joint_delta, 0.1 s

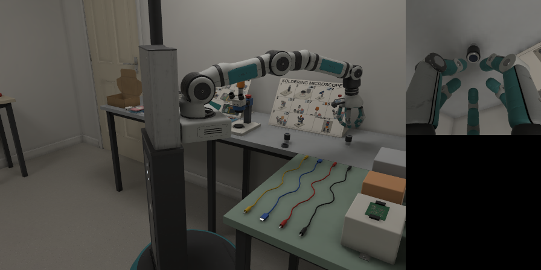R joints 0 70 35 -1 67 -34, 844 -1 874, 14 -2 -99, 81 57 10, 43, tips 0 -29 147, 28 -9 146, 17 24 147, -17 24 146, -28 -9 147. Torso joints 637. Base. Camera -276 -1143 1336, 28 90 -34, 95 -30 -2

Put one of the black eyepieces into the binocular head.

R501505501500494500501t500500500i501500500m500501500r500500500l499500500
